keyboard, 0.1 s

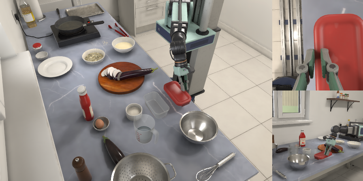R 255 829 850, 20 90 -39, -89 0 -45, 11. Camera 922, -1 71 71, 100 2 0

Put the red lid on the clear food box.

> a15 r4 s7 l1 x11
